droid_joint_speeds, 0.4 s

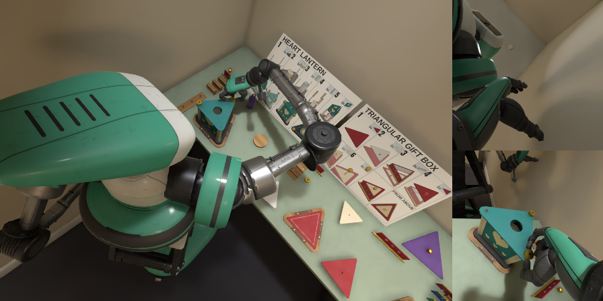R joints 109 55 -109 94 132 -65 -74, 482 -174 130, 0 1 -100, -15 99 1, 13, tips 15 28 107, 22 66 108, 7 44 71, -10 40 65, -21 40 58. L joints -54 14 1 133 20 87 -73, 223 304 240, 53 65 54, 3 62 -78, 96, tips 15 12 123, 21 -106 124, 4 -106 125, -13 -107 122, -28 -104 102. Torso joints 237. Base. Camera -99 -195 945, 40 0 -92, 22 -97 10

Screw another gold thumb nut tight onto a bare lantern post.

[0.00, 0.00, 0.00, 0.00, 0.00, 0.00, 0.00, 0.99, -0.002, 0.020, -0.002, 0.000, -0.022, -0.002, 0.000, 0.000, 0.000, 0.000, 0.000, 0.000, 0.000, 0.000, 0.000, 0.00, 0.00, 0.00, 0.00, 0.00, 0.00, 0.00, 0.00, 0.000, 0.000, 0.000, 0.000, 0.000, 0.000, 0.000, 0.000, 0.000, 0.000, 0.000, 0.000, 0.000, 0.000, 0.000, 0.000, 0.000, 0.000, 0.000]
